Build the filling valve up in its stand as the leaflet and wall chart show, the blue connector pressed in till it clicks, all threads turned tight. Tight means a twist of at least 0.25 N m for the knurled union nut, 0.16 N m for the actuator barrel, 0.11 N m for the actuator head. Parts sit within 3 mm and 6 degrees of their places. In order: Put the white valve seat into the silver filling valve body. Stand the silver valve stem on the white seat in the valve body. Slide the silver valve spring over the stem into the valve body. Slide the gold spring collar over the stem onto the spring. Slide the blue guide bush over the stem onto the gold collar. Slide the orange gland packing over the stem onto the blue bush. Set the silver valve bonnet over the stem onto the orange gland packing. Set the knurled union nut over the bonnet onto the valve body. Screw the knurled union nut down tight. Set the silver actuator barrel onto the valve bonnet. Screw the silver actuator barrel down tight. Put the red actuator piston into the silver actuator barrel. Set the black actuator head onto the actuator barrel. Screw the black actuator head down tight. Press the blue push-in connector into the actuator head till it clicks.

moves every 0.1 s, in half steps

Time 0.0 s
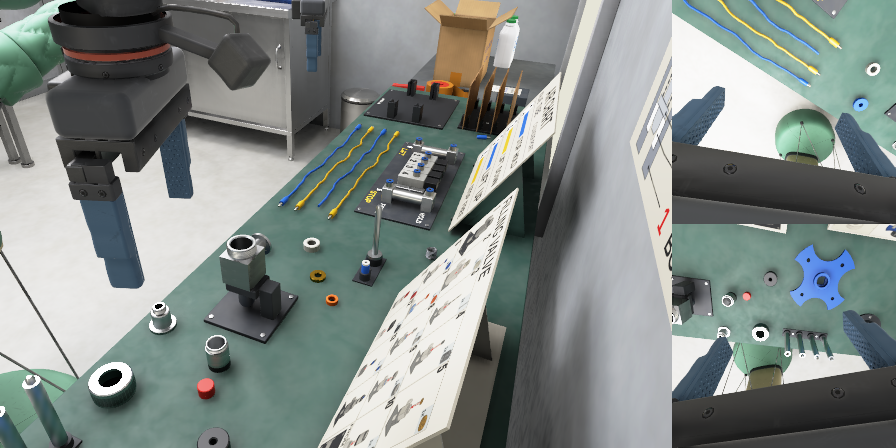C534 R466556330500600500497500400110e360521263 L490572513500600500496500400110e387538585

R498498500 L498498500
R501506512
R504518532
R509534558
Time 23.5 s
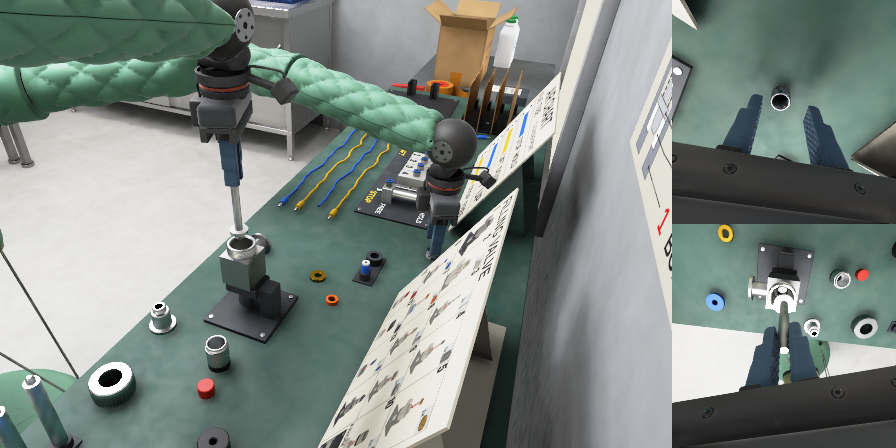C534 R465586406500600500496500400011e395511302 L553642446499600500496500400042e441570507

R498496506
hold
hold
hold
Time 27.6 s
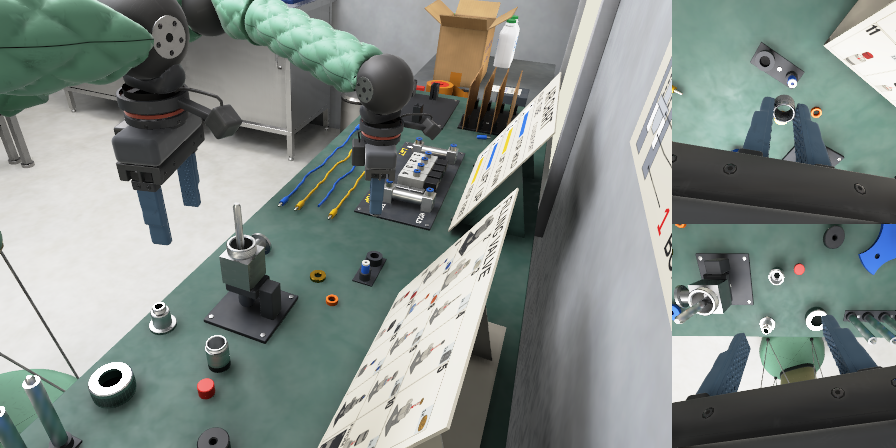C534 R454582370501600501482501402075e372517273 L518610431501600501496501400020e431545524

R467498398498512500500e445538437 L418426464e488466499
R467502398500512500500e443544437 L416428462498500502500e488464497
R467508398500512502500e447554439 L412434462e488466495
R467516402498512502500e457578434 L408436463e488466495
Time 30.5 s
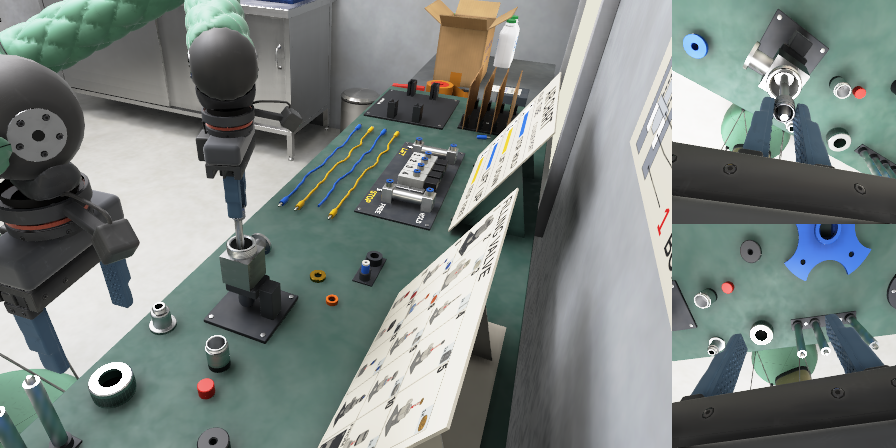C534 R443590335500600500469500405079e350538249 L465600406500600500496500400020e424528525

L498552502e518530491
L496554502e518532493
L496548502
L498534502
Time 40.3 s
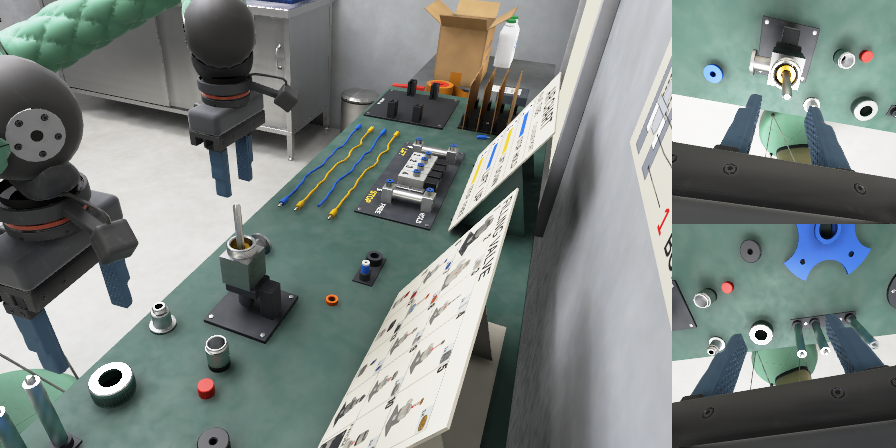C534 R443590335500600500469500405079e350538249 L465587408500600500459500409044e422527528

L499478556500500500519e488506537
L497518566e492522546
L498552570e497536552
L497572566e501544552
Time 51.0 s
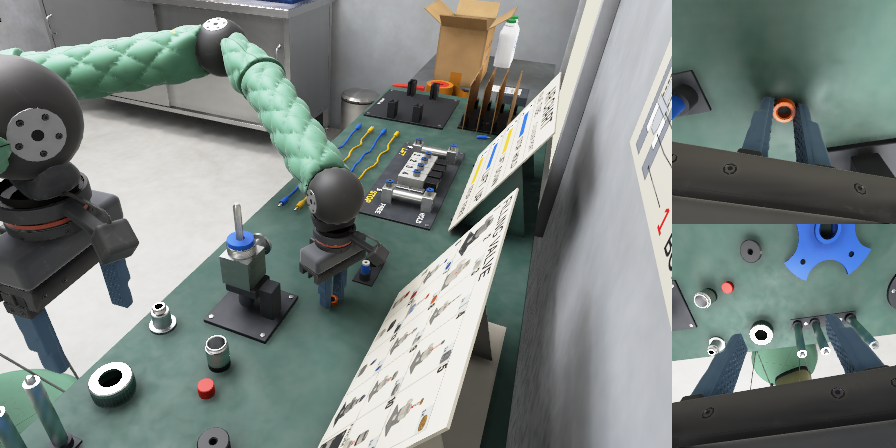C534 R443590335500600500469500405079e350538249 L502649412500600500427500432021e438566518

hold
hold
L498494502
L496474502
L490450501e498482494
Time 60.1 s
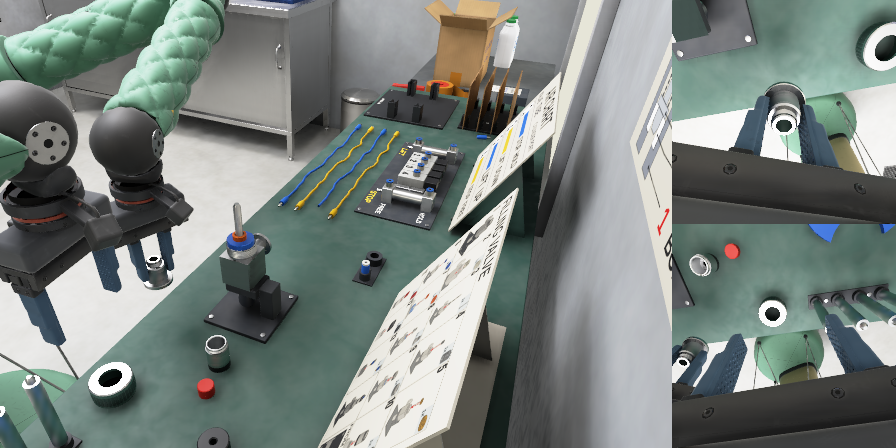C534 R432600351500600500469500405079e355536252 L434622396499600500427500432030e430538519

R461582554e541506516 L533392512e483466513
R470590542e543518514 L543402516e485476513
R478596531e545524512 L553406519e487480513
R485600523e545530510 L563412523e491486510
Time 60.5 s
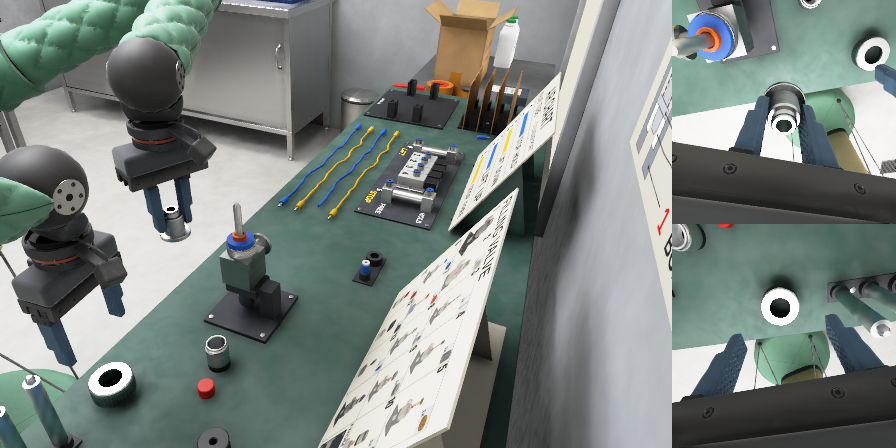C534 R425622361500600500469500405079e363538255 L445598400499600500427499432030e426531523

R491598514e543532510 L571416526e492490508
R492582508e536540504 L571436526e498498504
R494562506e530554496 L573452526500500498500e504506500
R498536502e522548493 L561480523e508514498
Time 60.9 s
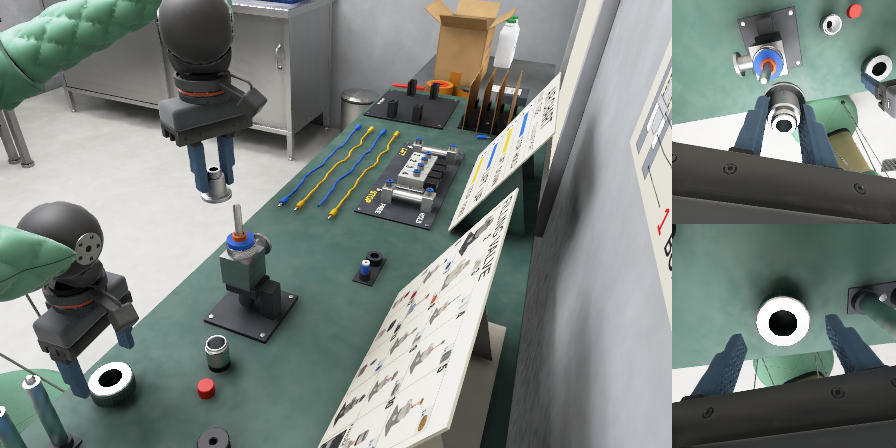C534 R424638363500600500469500405079e369546255 L459587404499600500427499432030e424529526

R498514500 L543506518e512520495
L525514513
hold
hold
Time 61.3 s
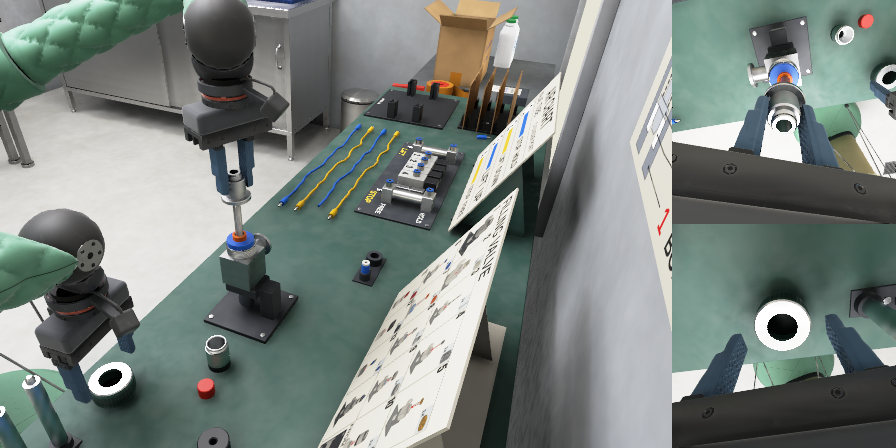C534 R424640362500600500469500405079e370548255 L465589407500600500427500432030e425531527

hold
hold
R500498502 L498508500
L498520500
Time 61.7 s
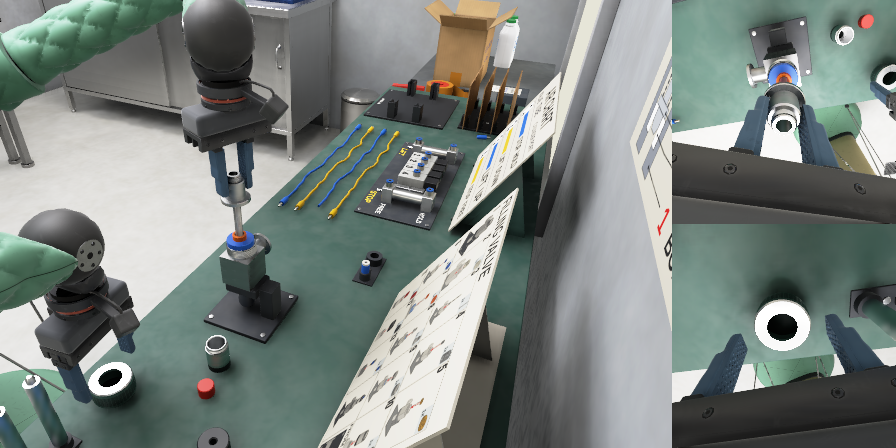C534 R424640362500600500469500405079e370548255 L465591406500600500427500432030e425531526

L498530500
L498534500
L498544500e514526491
R498498502 L498552502e514528493
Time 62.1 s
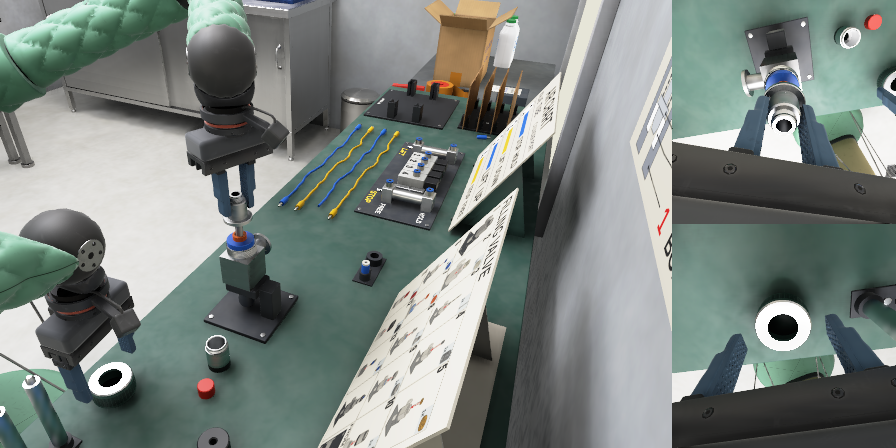C534 R424640363500600500469500405079e370548255 L465600406500600500427500432030e427535526

R498512502 L498546502e514528493
R500528504e520530501 L498530502
R498534504e520550495 L496520502
R498532502e518544497 L498516502
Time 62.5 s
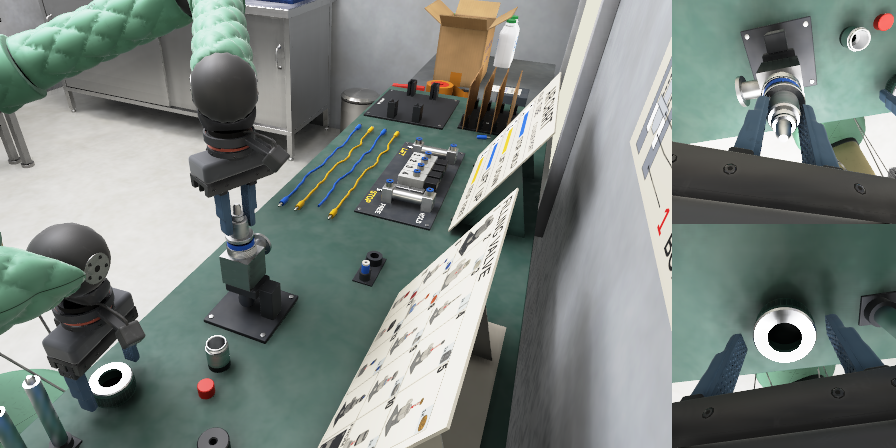C534 R425645363500600500469500405079e372554254 L465606406500600500427500432030e428538526

R498516500 L498506502
R498502502
hold
R498498502 L498498502
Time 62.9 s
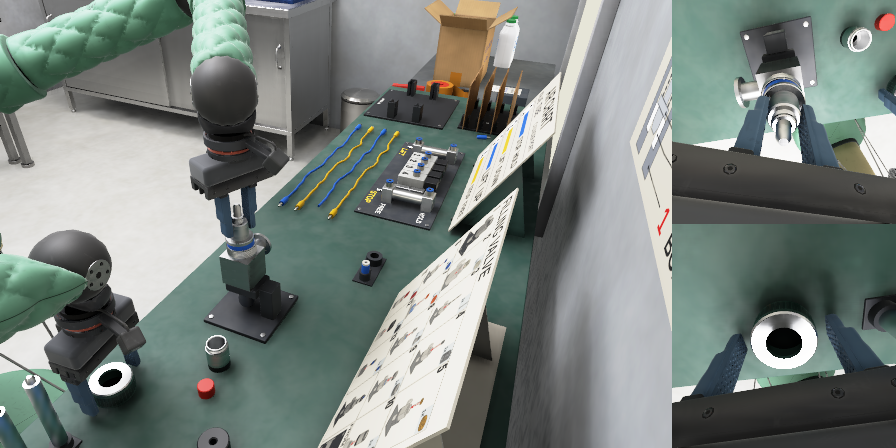C534 R424647363500600500469500405079e373556254 L465608406500600500427500432030e428538526

R498498502500500500460 L498498502500500500513
R498498502500500500460
R498496502500500500460
R498496500500500500460
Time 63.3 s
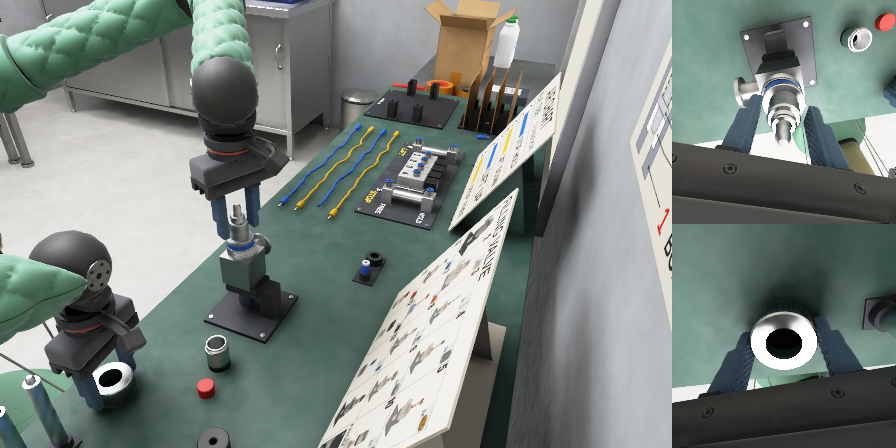C534 R424648363500600500469500405058e373556254 L465608406500600500427500432043e428539526

R500492502500500500490 L498494502
R502476506500498500490 L498472502
R506452510500496500490 L498444502
R517428523500488498500 L500416502e492474490
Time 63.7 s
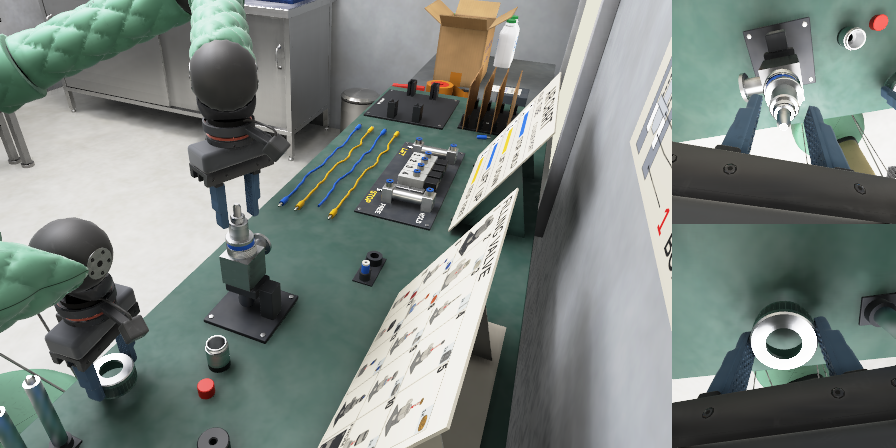C534 R426641364500600500471500404058e372555254 L466600406500600500427500432043e427537527

R530412539500480498500e530456533 L504400504e487466489
R538406546498474500500e540452544 L521410513e493476488
R547404552500470500500e544454548 L543434522500500500496e499492490
R549406554500470500500e545458550 L568474531e510514492
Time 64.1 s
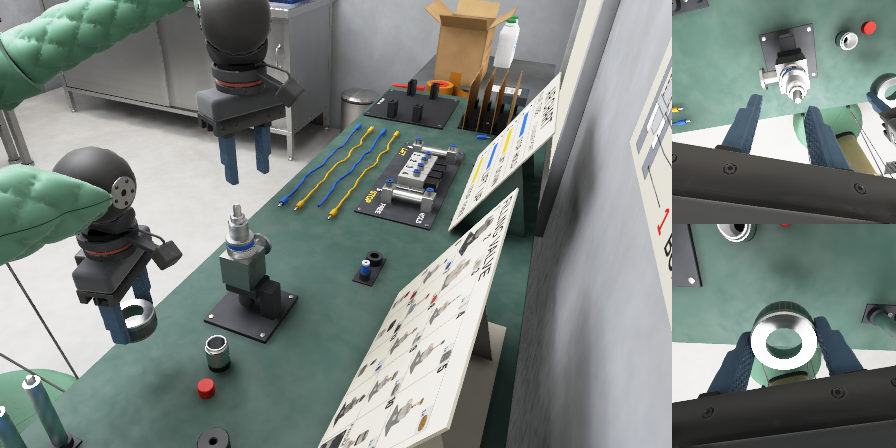C534 R435623374500600500491500400058e379544262 L472584409500600500427500432043e424530526

R549406554500470500500e543460550 L580512534e518530493
R547406554500470500500e543464552 L582546536e524546493
R545408554500470500500e541466554 L578562534e526552493
R547410554500468498500e543468556 L572574534e526558493
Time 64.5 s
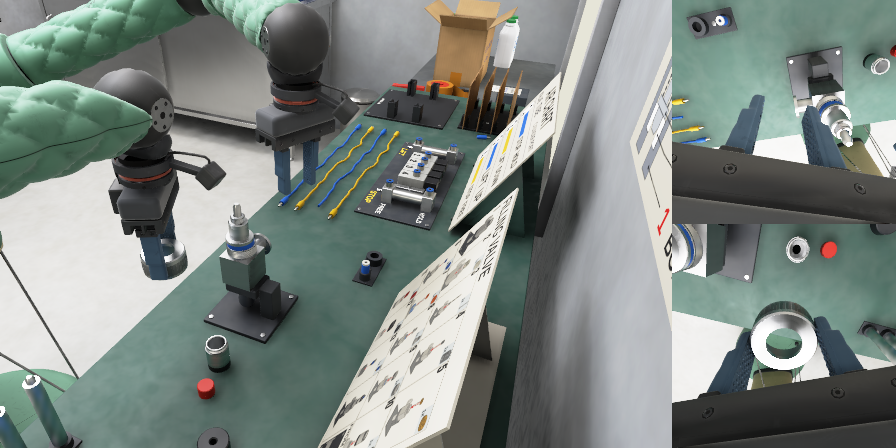C534 R445603385500600500513500401058e386535272 L490595416499600500427500432039e427537527

R551412557500466498500e547472562 L568580533e526558491
R553424561500466500500e551480565 L566582531e525560489
R555436563500464500500e556486571 L566584529e525562485
R557460565500464500500e560496571 L566586529e525564483
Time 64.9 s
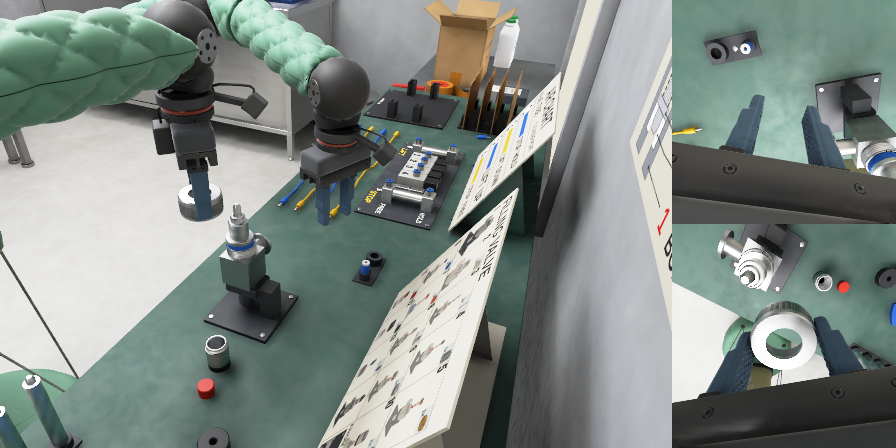C534 R457589397500600500539500408058e395529285 L504613422499600500427500432039e431547526

R555482561500466498500e561508567 L562586529e525564481
R540504548500472498500e551516551 L555586525e523562479
R526514533500480498500 L551584523e523564477
R511510515 L535568516e519556479
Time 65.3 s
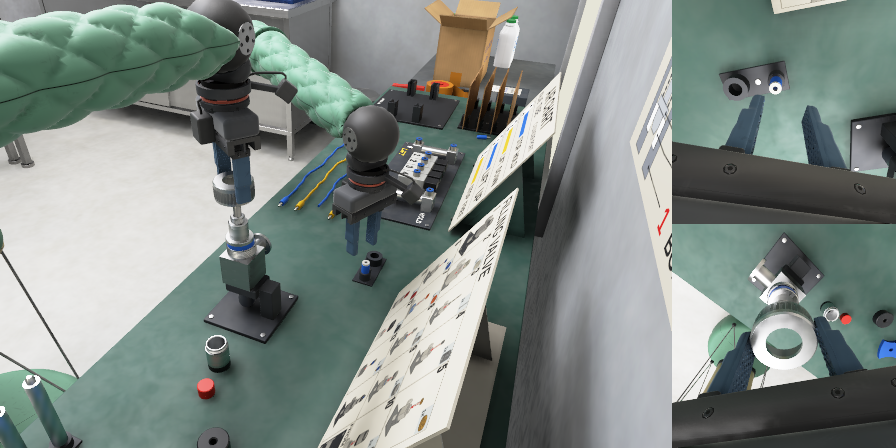C534 R466591406500600500554500416058e404530295 L517632427499600500427499432039e435558524

L518548509e515540479
L506522504e511526481
R496496500500500500500 L500506502
hold
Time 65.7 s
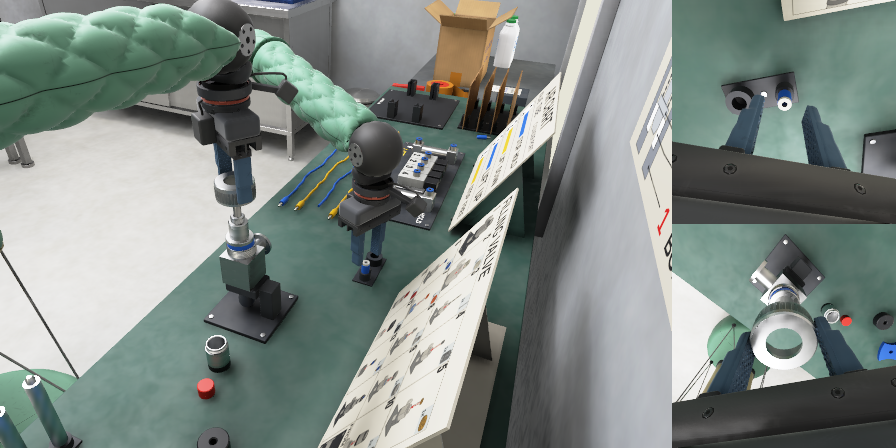C534 R465591407500600500554500416058e404530296 L518637428500600500427500432039e436562524

hold
hold
L498496500
hold
L498494498
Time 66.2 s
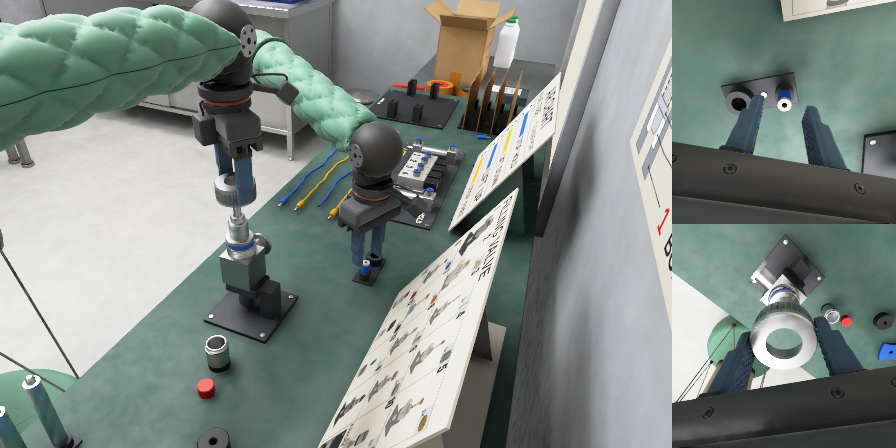C534 R466591407500600500554500416058e404530296 L518637428500600500427500432039e436562524

hold
hold
hold
R498506500
R496516498
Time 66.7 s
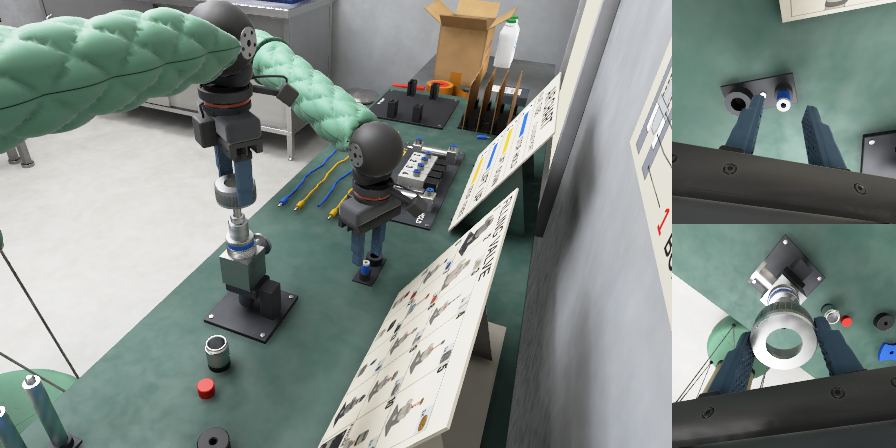C534 R466592406500600500554500416058e404530296 L518637428500600500427500432039e436562523

R496524500
R498530500
R498540502
R498548502e518528505
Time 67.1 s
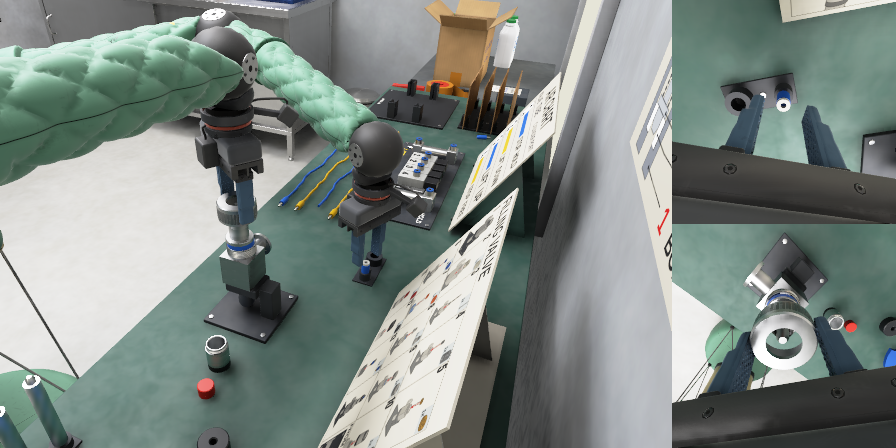C534 R466601406500600500554500416058e406534295 L518637428500600500427500432039e436562523

R498552502e518528507
R498544502e518528507
R496532500e516524507
R496520500
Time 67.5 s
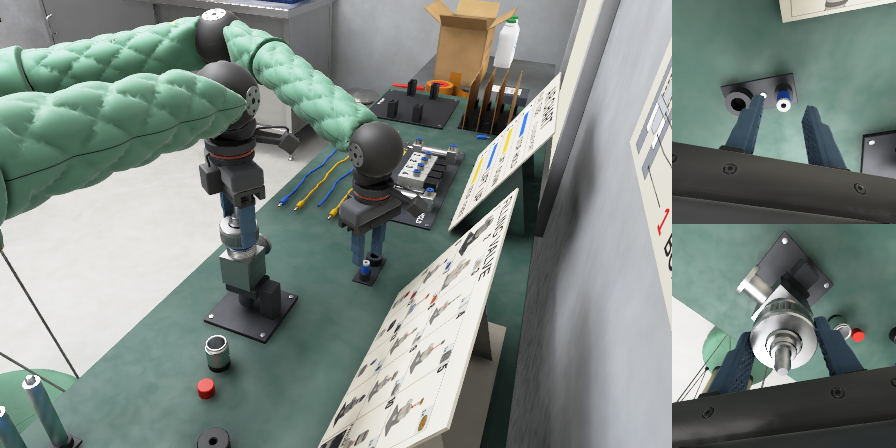C534 R465610406500600500554500416058e407538295 L518637428500600500427500432039e436562523

R498514502
R498512502
hold
hold
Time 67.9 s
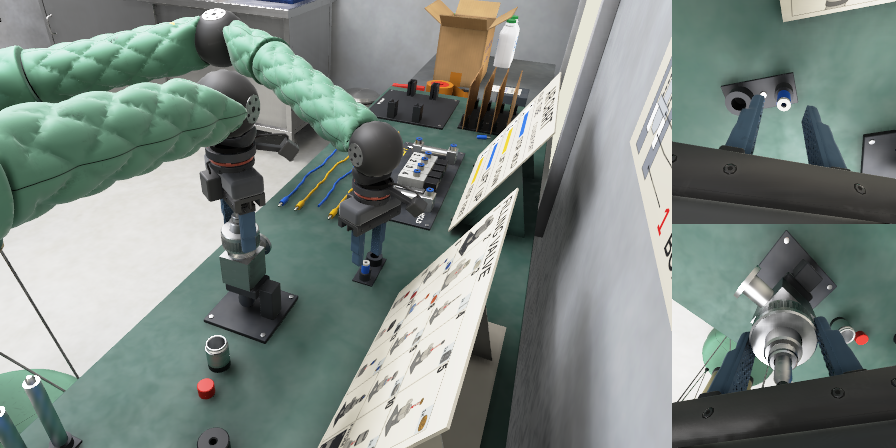C534 R465612406500600500555500416058e408539295 L518637428500600500427500432039e436562523

hold
R500500498500544500500e507496514
R500500498500586500500
R500500498500606500500e499476516
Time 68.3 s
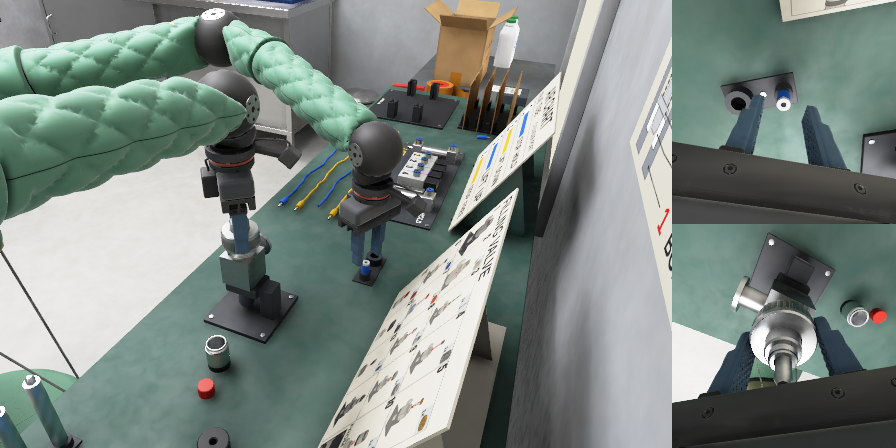C534 R465612407500600500528500404058e408537295 L518637428500600500427500432039e436562523

R500500498500608500500
R500500498500608500500e499476518
R500500496500608500500
R500500496500608500500e499474520
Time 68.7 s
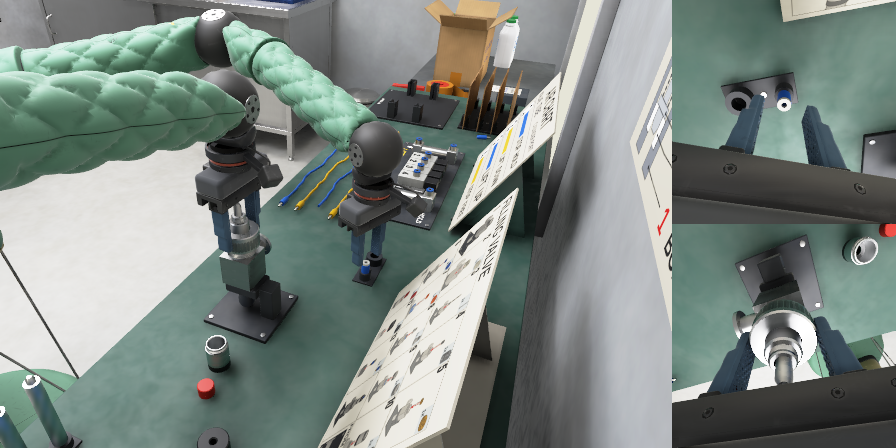C534 R465612407500600500444500417058e405530298 L518637428500600500427500432039e436562523

R498500496500606500500
R498500496500608500500e497470524
R498500494500608500500
R498500494500606500500e495468528
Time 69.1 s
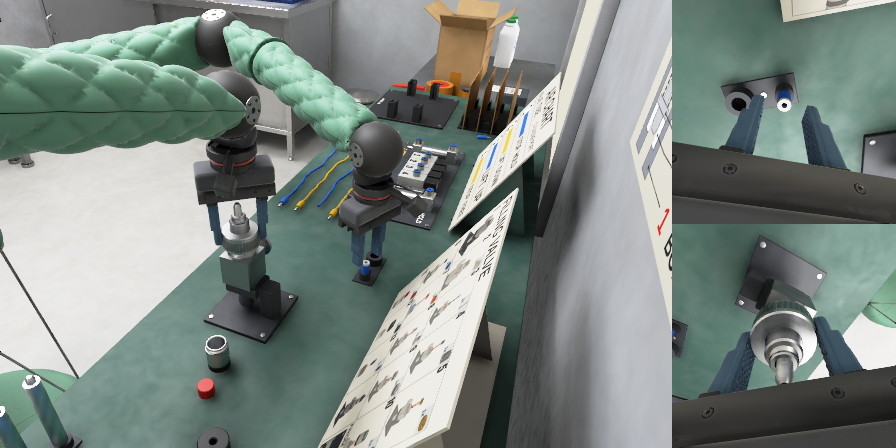C534 R466613407500600501402500481058e403522302 L518637428500600500427500432039e436562523

R496500494500610500500
R496500494498608500500e496464534
R496500494498606500500
R496500496498608500500e494462542
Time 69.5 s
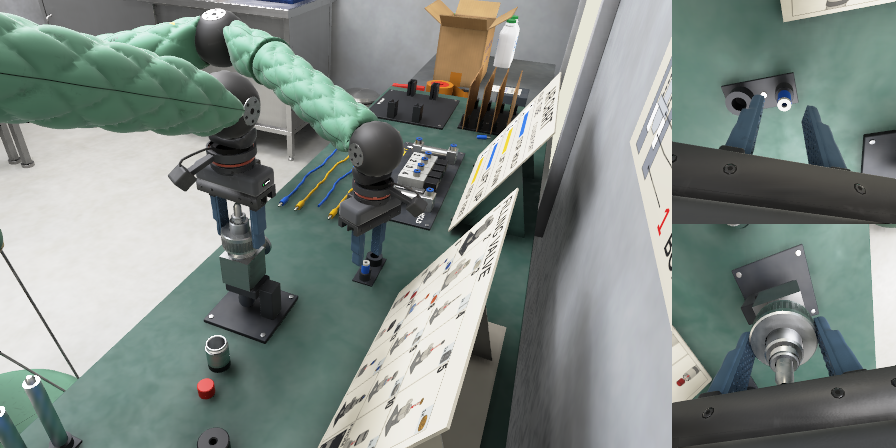C534 R466613407501600501417500556058e400512307 L518637428500600500427500432039e436562523

R494500496498606500500
R494500496498606502500e494460548
R494500496500608502500
R494500496500610502500e493458556
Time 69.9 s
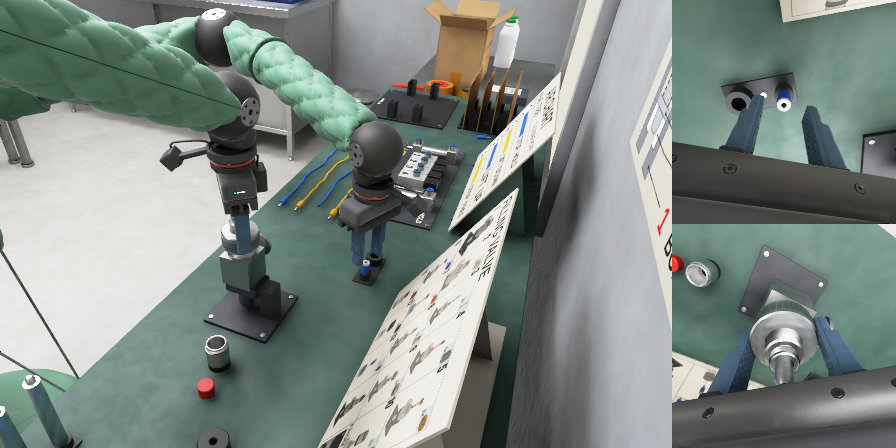C534 R466613407501600500480500598058e395502315 L518637428500600500427500432039e436562523

R494500496500608502500
R494500498500608502500
R494500498500606502500e491464569
R494500498500608502500
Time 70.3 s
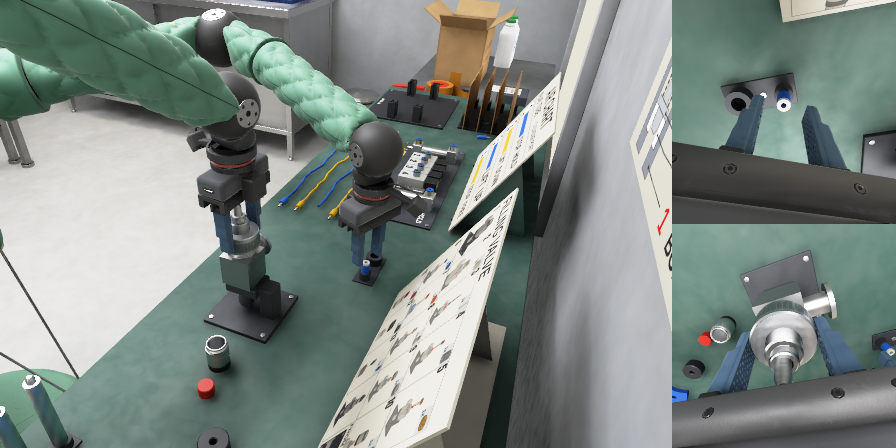C534 R466613407501600500554499584058e390491328 L518637428500600500427500432039e436562523

R494498498500606500500
R494498498500606500500e502488546
R496498498500606500500e515508517
R496498498500608500500e520514505
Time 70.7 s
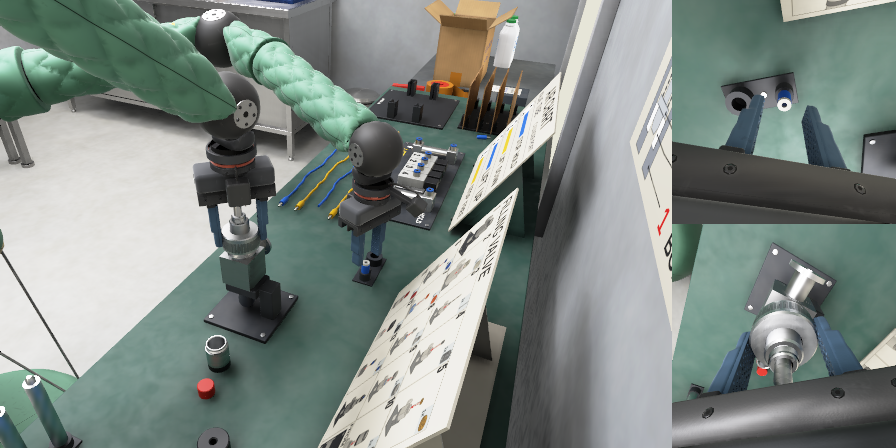C534 R466613406501600500598499521058e386485337 L518637428500600500427500432039e436562523

R496498498500602500500e520516503
R496498500500562500500
hold
hold
